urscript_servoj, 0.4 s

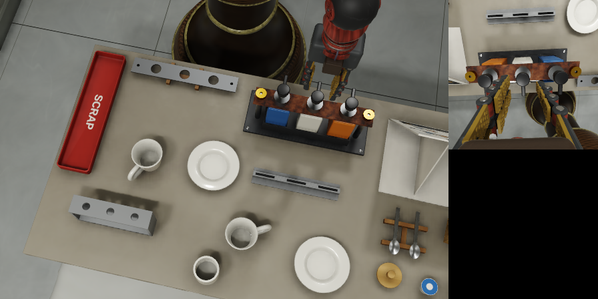R joints -49 23 19 89 0 48 28, 428 464 228, 0 0 -100, 37 -93 0, 43. Torso joints 255. Camera 965 582 1221, -29 -19 -94, -57 82 0
servoj([-0.8622, 0.3955, 0.3365, 1.5619, -0.0029, 0.8409, 0.4806])
rq_move(171)
set_torso([0.255])

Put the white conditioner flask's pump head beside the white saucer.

servoj([-0.8612, 0.4156, 0.3486, 1.5574, -0.0030, 0.8137, 0.4798])
